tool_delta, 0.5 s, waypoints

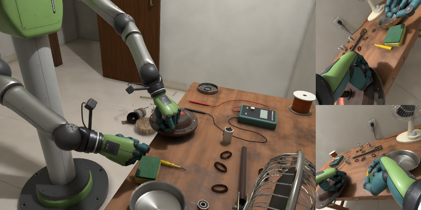R -42 497 618, 53 51 68, 80 -3 -60, 5, tips 18 33 107, 18 61 108, 6 44 74, -10 40 66, -22 39 59. L 40 553 765, 7 100 -7, -62 10 78, 0, tips 18 -36 107, 19 -55 109, 7 -44 65, -10 -41 59, -21 -41 53. Camera 1318, 1 50 87, 100 -1 0

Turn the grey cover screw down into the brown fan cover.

R500500500500500500501t500499500i500500500m500500500r500500500l500500500 L499502501499495440502t499502500i500500499m500500509r500500507l500501507
